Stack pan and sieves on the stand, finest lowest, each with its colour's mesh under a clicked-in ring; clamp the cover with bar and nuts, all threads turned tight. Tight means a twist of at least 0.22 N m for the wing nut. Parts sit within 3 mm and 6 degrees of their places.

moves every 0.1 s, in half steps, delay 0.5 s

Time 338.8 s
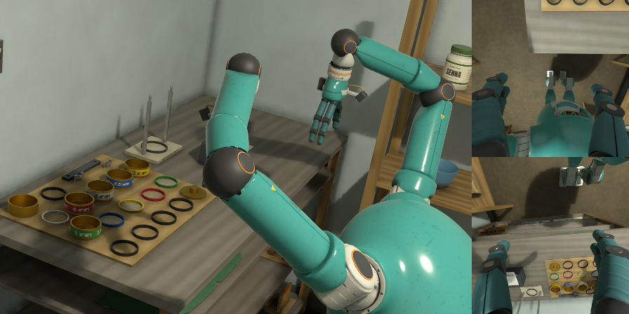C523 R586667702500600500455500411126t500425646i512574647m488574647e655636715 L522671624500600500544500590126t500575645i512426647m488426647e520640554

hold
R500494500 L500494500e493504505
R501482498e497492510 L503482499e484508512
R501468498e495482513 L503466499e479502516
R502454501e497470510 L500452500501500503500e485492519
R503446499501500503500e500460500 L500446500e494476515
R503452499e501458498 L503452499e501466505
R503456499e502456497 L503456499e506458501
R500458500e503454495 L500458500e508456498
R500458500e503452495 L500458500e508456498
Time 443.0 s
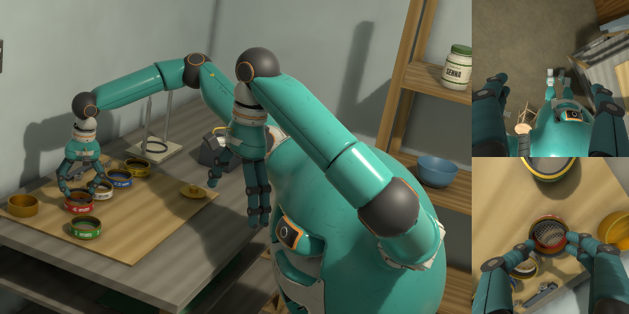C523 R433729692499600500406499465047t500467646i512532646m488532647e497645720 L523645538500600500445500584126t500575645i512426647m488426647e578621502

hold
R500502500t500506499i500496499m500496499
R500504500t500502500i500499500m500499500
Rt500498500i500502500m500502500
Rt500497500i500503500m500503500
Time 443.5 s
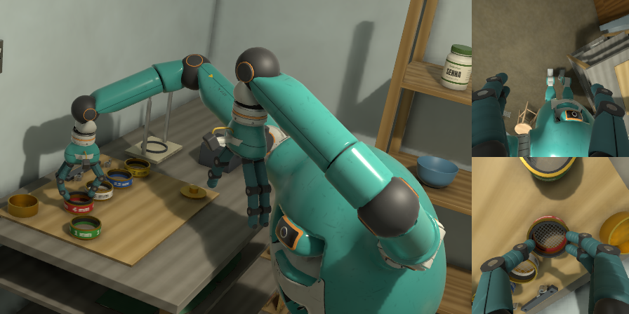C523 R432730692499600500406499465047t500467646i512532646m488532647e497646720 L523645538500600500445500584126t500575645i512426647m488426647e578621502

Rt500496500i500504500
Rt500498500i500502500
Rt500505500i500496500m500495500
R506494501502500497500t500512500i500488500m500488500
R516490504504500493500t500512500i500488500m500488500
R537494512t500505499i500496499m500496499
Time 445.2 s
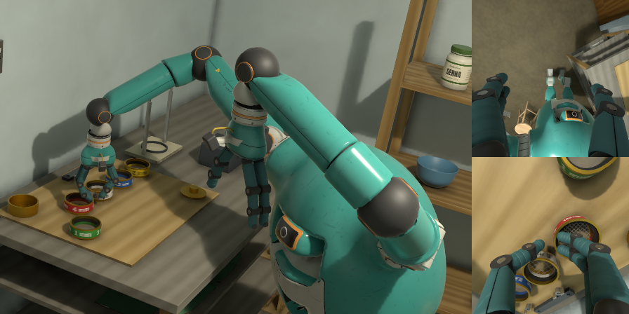C523 R443732696503600501406503465024t500479645i512521646m488520647e503640722 L522645538500600500445500584126t500575645i512426647m488426647e578621502

Rm500523498
Rm500520498
Rm500515498
Rm500509499
hold
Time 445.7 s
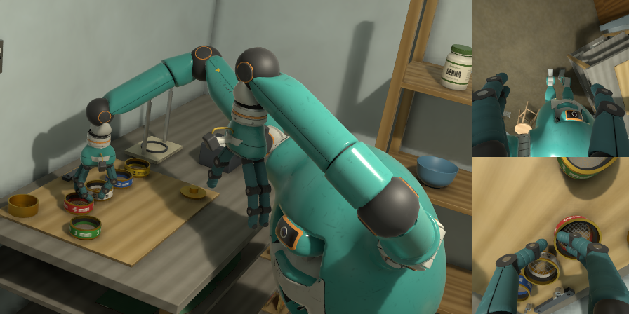C523 R443732696503600501406503465023t500489645i512517647m488542649e503640722 L523645538500600500445500584126t500575645i512426647m488426647e578621502

hold
R500506500m500501500
R499512502
R499516502
R502520501501500498500m500501500
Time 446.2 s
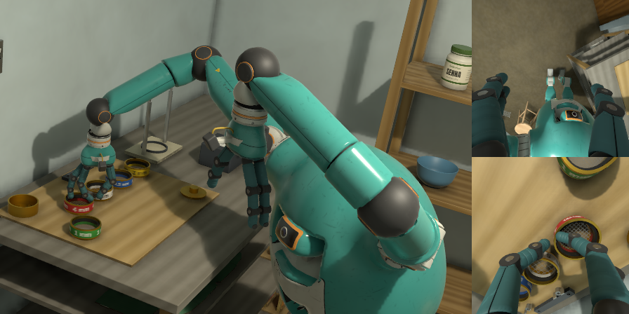C523 R443732696503600501406503465034t500491645i512517647m488566647e503640722 L523645538500600500445500584126t500575645i512426647m488426647e578621502

R502524501m500502500
R503528502i500501502m500504499
R503528502i500503503m500506499
R502524504i500504504m500508498
R503514502i500505504m500509498
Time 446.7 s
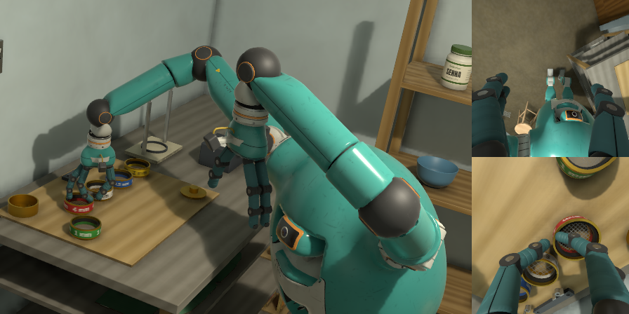C523 R443733696501600501406501465033t500491645i512515646m488566647e502640722 L523645538500600500445500584126t500575645i512426647m488426647e578621502

R503500502i500506504m500510497
R502492501i500507504
R500486500i500506503
R500488500i500502500m500504498
Ri500497498m500497500
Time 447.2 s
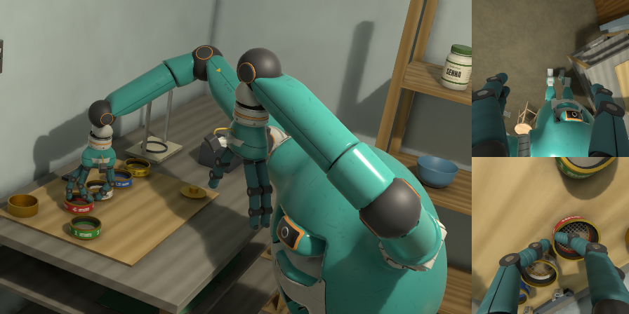C523 R443733696501600500406501465033t500491645i512515646m488567647e503639722 L523645538500600500445500584126t500575645i512426647m488426647e578621502

Ri500496497m500494502
Ri500496498m500494502
R498498499t500487501i500510499m500462503
R497488498t500470500i500520499m500470501
R490480497t500466500i500527500m500483499
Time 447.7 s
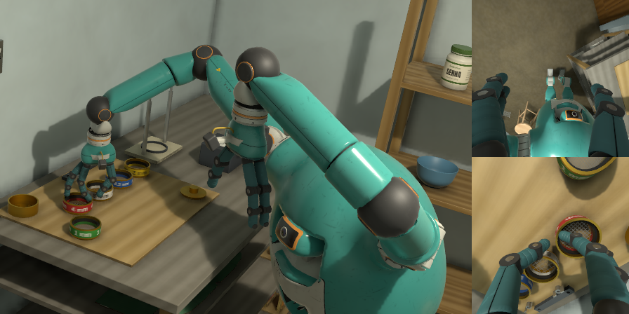C523 R443731696503600501406503465039t500491645i512520649m488574645e503639722 L523645538500600500445500584126t500575645i512426647m488426647e578621502

R466478487t500469499i500525500m500505498
R439482477501500503500t500481499i500517500
R420492470
R410500467499500502500m500503500
R410504464499500502500e433572457
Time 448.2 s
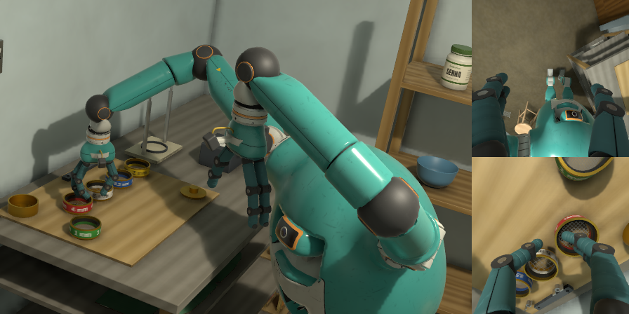C523 R442728696503600501406504465054t500467646i512534647m488542647e503639722 L523645538500600500445500584126t500575645i512426647m488426647e578621502

R410504464e436560443
R415504467500500504500e440552436
R423504470
R438506476
R451504481
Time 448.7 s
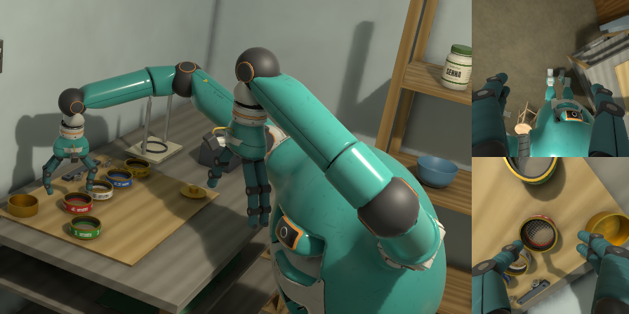C523 R421726688502600500406502465085t500448645i512550647m488551647e489655715 L522645538500600500445500584126t500575645i512426647m488426647e578621502

R469510489
R482510495501500503500
R492506498
hold
hold
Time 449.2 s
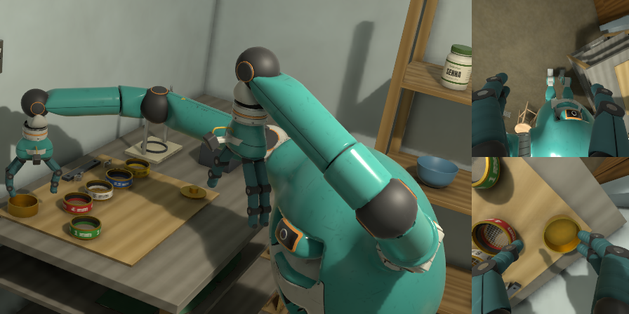C523 R402727680501600500406500465086t500448645i512551647m488551647e475666697 L523645538500600500445500584126t500575645i512426647m488426647e578622502

R499510502
R499522502
R499530502
R497534501
R500528500
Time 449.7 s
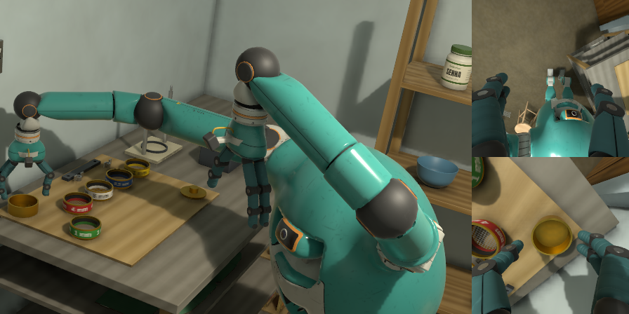C523 R400728679500600500406499465086t500448645i512551647m488551647e474668695 L523645538500600500445500584126t500575645i512426647m488426647e578622502

R500516500
R500508500
hold
R500500500500498500500
hold
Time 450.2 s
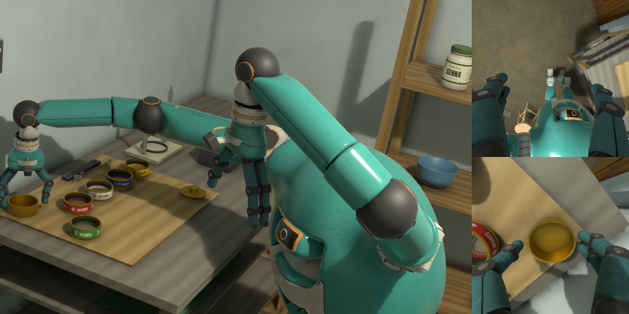C523 R400735680500600500406500465086t500448645i512551647m488551647e473670694 L523645538500600500445500584126t500575645i512426647m488426647e578622502

hold
Rt500507500i500497500m500496500
Rt500513500i500489500m500488500
Ri500489500
Rt500498500i500501500m500500499
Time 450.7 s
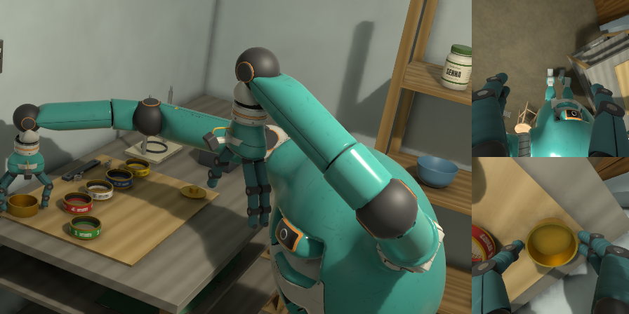C523 R400737680499600500407499464086t500448645i512551647m488551647e473671694 L523645538500600500445500584126t500575645i512426647m488426647e578622502

Rt500503500i500499500m500498500
Rt500510500i500494500m500493500
Rt500514499i500489499m500489500
hold
Rt500516498i500486499m500485499
hold
Rt500517498
R500498500
R500486500
R500468500
R502440501
R507418508
R522414531
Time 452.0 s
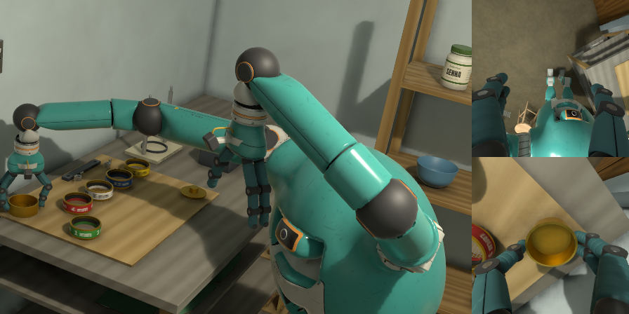C523 R400737680499600500407499464070t500457646i512543647m488543647e473671694 L523645538500600500445500584126t500575645i512426647m488426647e578622502

R535424552500502500500
R545438567e545452563
R551446573e549450563
R553450576e556450560
R553454576
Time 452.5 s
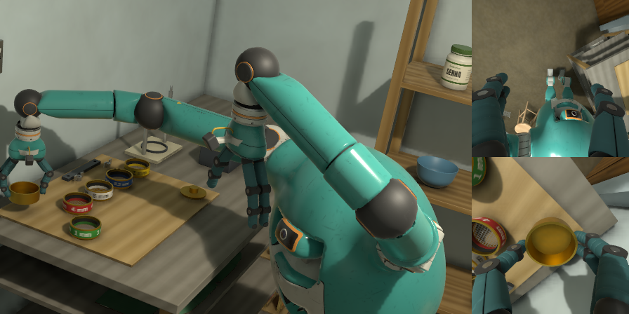C523 R401722681499600500407499464070t500457646i512543647m488543647e475664698 L523645538500600500445500584126t500575645i512426647m488426647e578622502

R555450577
R555448577
R555452577
R553452576
R552450578
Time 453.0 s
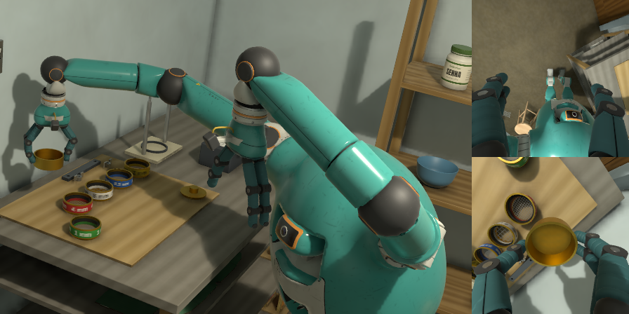C523 R414707700499600500406499465070t500457646i512543647m488543647e489651714 L523645538500600500445500584126t500575645i512426647m488426647e578621502

R553452576
R551454573e542476515
R547456566
R541462558
R533470547
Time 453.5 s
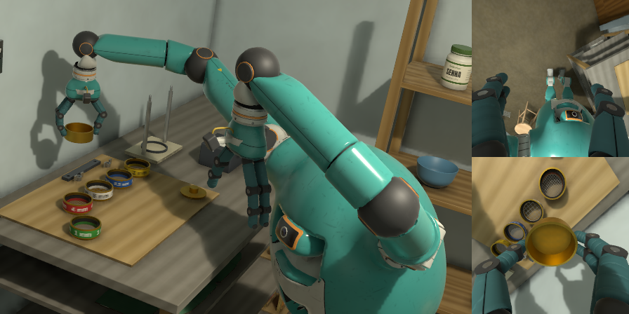C523 R428693721499600500407499464070t500457646i512543647m488543647e505638722 L523645538500600500445500584126t500575645i512426647m488426647e578621502

R523480532
R514488520
R506494510
hold
hold
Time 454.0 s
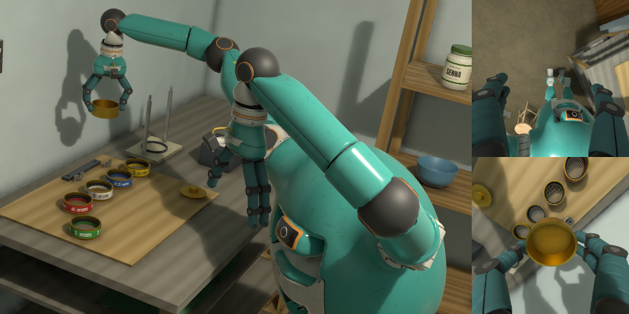C523 R440682739499600500407499464070t500457646i512543647m488543647e515632725 L523645538500600500445500584126t500575645i512426647m488426647e578621502

B499500500
B495497500
B486491500
B476484500
B468479500
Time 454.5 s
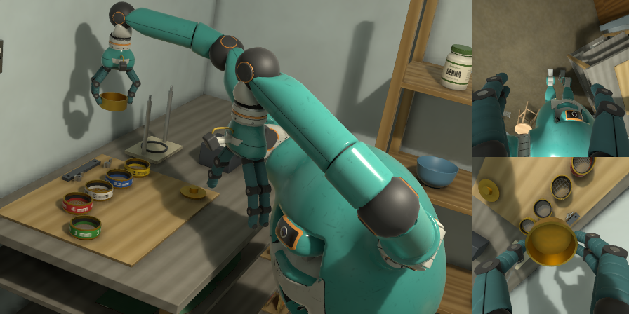C523 R443680743499600500407499464070t500457646i512543647m488543647e516632726 L523645538500600500445500584126t500575645i512426647m488426647e578621502

R503500506 B460474500
B454470499
B449467499
B447465500
B446465500
